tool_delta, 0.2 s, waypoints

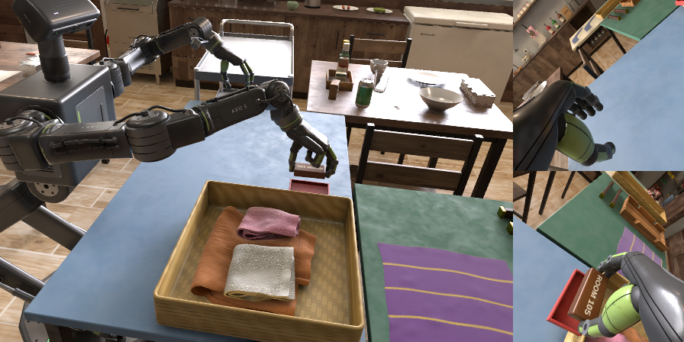R 162 533 895, 1 100 0, 99 -1 -15, 75, tips 15 3 125, 24 93 125, 6 94 126, -10 42 56, -22 42 51. L -41 488 1369, 19 98 -4, -95 20 24, 51, tips 15 -14 124, 21 -79 125, 4 -80 125, -13 -81 121, -28 -83 109. Base. Camera 667, 3 52 85, 100 -5 0

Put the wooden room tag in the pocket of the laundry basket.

R500502508500500500485t501515500i499492501m500492500r501500500l501499501 L500500500500500500501t500500500i500501500m500502500r500500500l500501500 B500500500
